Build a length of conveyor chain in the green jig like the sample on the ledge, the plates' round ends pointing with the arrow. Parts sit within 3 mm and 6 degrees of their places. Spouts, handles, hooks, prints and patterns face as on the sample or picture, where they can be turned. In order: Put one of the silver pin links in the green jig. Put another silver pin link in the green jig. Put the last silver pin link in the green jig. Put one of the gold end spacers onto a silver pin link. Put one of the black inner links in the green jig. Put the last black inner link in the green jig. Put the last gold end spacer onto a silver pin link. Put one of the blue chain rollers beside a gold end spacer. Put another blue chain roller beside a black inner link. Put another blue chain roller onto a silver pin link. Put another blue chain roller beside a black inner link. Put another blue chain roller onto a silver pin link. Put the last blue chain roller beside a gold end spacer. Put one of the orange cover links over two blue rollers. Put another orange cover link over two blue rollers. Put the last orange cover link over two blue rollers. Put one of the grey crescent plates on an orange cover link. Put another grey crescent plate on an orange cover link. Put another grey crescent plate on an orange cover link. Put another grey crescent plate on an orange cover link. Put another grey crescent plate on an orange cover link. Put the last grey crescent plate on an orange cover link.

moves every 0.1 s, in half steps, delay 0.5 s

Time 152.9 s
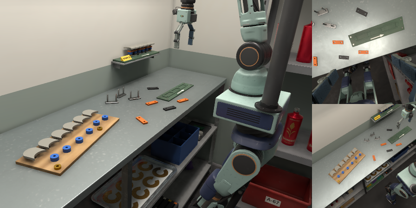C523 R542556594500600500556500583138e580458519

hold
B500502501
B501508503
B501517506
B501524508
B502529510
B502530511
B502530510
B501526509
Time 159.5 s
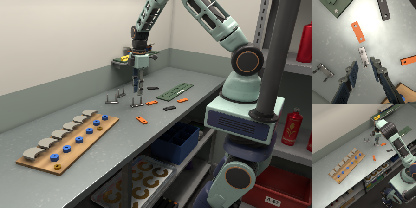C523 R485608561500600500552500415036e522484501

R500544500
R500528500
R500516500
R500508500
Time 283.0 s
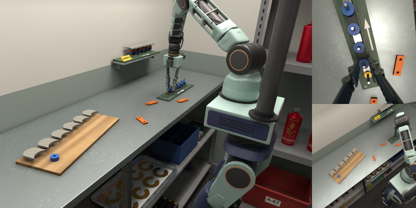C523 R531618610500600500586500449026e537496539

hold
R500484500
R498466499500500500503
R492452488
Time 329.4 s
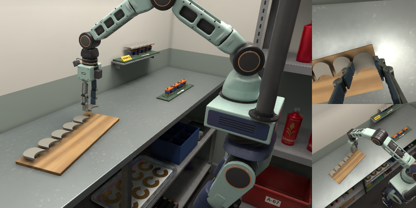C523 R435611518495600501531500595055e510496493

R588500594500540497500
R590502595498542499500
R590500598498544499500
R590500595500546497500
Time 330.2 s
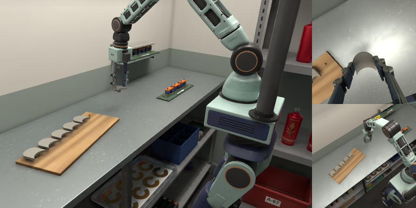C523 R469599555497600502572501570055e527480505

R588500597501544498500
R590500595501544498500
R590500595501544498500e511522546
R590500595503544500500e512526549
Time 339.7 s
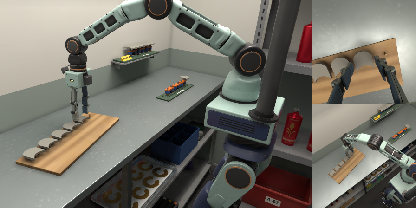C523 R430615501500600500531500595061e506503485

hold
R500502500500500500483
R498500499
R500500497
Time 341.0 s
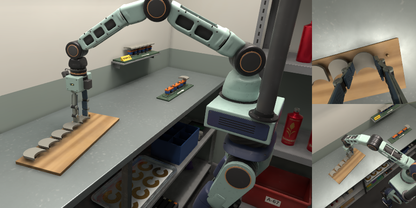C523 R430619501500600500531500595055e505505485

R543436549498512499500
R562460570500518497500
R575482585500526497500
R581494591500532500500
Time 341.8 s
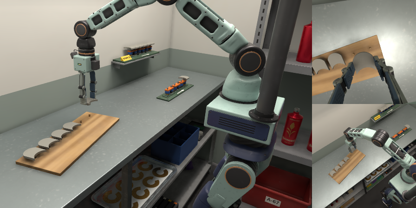C523 R438600511500600500539500592055e514490488

R583500595501540498500
R584500596501540498500
R584500593500542500500
R582500592500542500500
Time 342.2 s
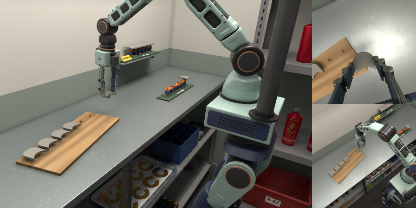C523 R456600531499600500562501578055e522482496

R583500595501540498500
R583500595501540498500
R584500593501542498500
R583500595500542500500
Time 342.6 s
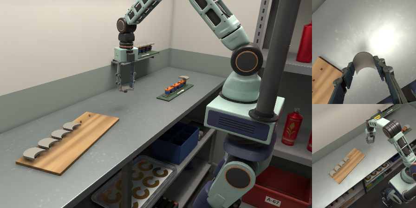C523 R474599552500600500583500555055e527479503

R581500593500540500500
R583500595501540498500
R583500595503542500500
R584500593502542501500
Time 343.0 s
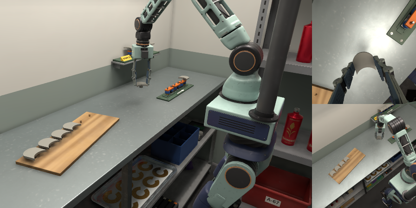C523 R492600573500600500596500527055e532479512

R584500596500540500500e517536558
R581498593501538498500e518542559
R581500593501534498500e527544561
R582498592503528500500e534546565
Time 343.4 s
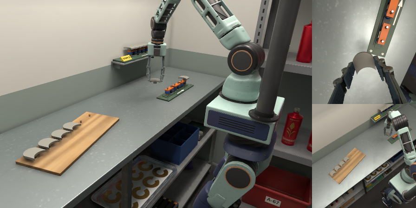C523 R509599594501600500600499496055e535483523

R578500588502520501500e540546562
R565502575502512501500e539546556
R549512557503506500500
R533522538503504500500
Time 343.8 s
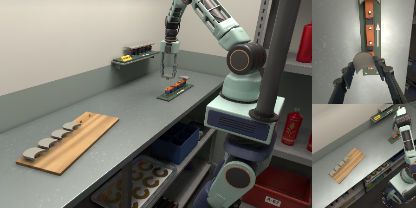C523 R527599615501600499594499466055e539491536

R517524520
R505518507
R500508500
hold
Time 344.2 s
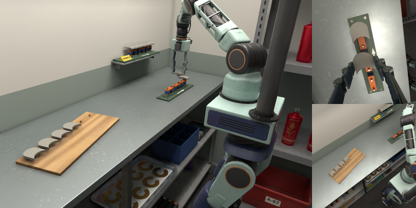C523 R545600635500600499587499451055e549504552

R500500500
hold
R500502500
R500508500
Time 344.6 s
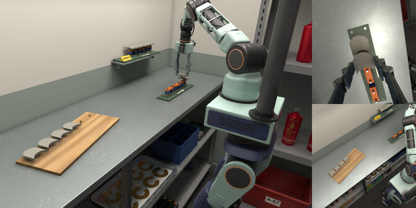C523 R548604639500600500586500450055e550507555

R500516500
R500516500
R500512500
R500510500
R500512500
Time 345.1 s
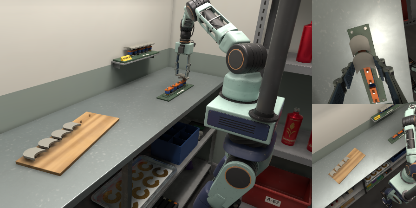C523 R548605639500600500586500450055e550507555

hold
hold
hold
R500510500
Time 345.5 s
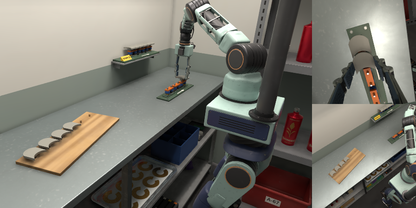C523 R548608639500600500586500450055e550509555

R500518500
R500524500
R500528500
R500528500
R500528500
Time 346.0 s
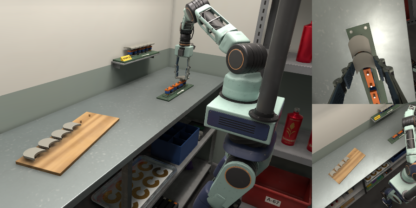C523 R548609639500600500586500450055e550509555

hold
hold
R500516500
R500504500
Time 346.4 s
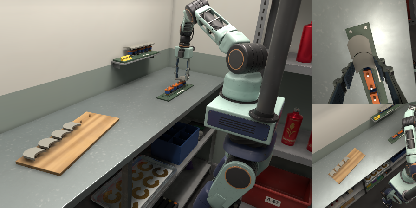C523 R548611639500600501586500450055e550510556

R500502500
R500502500500500500510
R500502500500500500506
hold
hold
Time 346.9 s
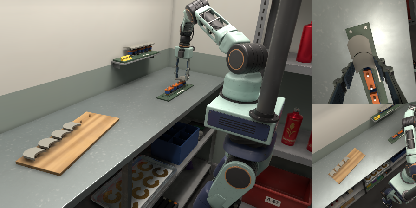C523 R548611639500600501586500450055e550510556

hold
hold
R500484500
R497470497
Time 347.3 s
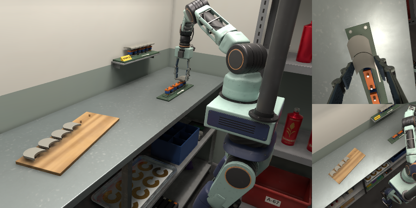C523 R548611639500600500586500450064e550510556

R484462482
R468466460500496500500
R447478435500492500500
R431494414498486499500
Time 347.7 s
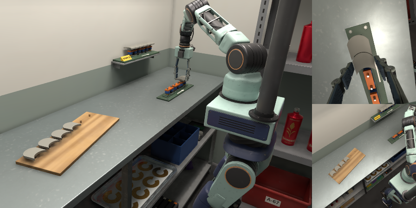C523 R548610639500600500586500450061e550509556

R419502404498478499500
R418500401498474499500e457454430
R418500401498468499500
R418500401500464500500
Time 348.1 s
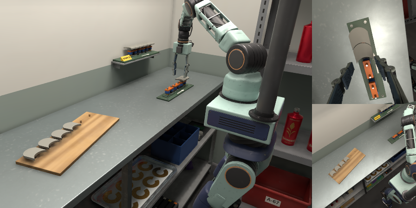C523 R543603633500600501587500451061e548503551

R418500401499460502500
R418500401497460500500
R420500402498462499500
R418500401498460499500
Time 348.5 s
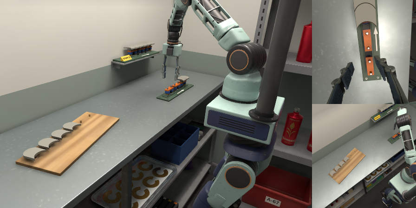C523 R527603612500600501594500466061e539491537

R418500401497460500500
R418500401497462500500
R420500402500462500500
R420500402500460500500
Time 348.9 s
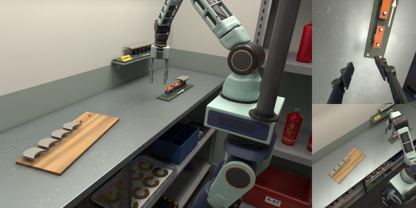C523 R509603590500600501600500495061e534483523

R419500404499460502500e479500454
R419502404499462502500
R418500401500462500500
R420500402500462500500
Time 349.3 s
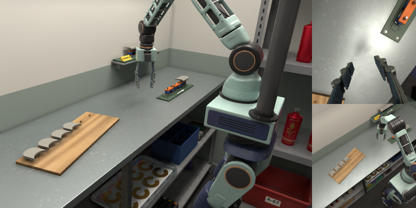C523 R492603569500600500597500525061e531479511

R420500402497460500500
R420500405499460502500
R419500404500462500500
R418500401500462500500
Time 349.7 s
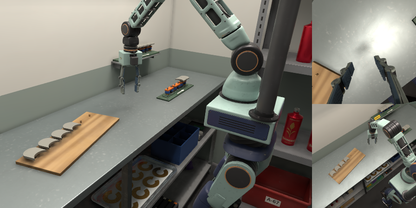C523 R474603547500600501585500552061e527479501

R417500403499462502500
R420500405499466502500
R419500404499470502500
R420504405499474502500
